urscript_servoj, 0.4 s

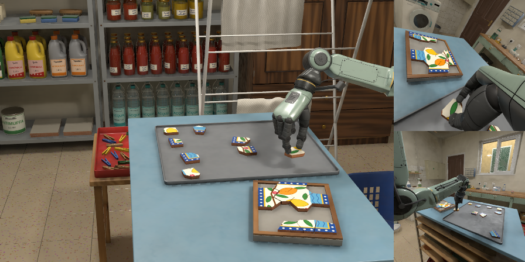R joints -24 -6 112 26 -79 -37, 401 259 80, -8 3 -100, 45 89 -1, 16, tips 19 31 149, 20 80 151, 8 54 76, -14 52 67. Torso joints 798. Base. Camera 52 1732 758, 38 -84 -39, -91 -41 1
servoj([-0.4181, -0.1121, 1.9523, 0.4506, -1.3844, -0.6419])
rq_move(219)
set_thumb([0.019, 0.031, 0.149])
set_index([0.020, 0.080, 0.151])
set_middle([0.008, 0.054, 0.076])
set_ring([-0.014, 0.052, 0.067])
set_torso([0.798])
set_base([0.000, 0.000, 0.0000])

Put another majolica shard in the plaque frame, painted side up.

servoj([-0.7404, -0.0187, 1.8531, 0.2603, -1.2442, -0.2820])
rq_move(253)
set_thumb([0.021, 0.051, 0.144])
set_index([0.023, 0.060, 0.145])
set_middle([0.008, 0.053, 0.077])
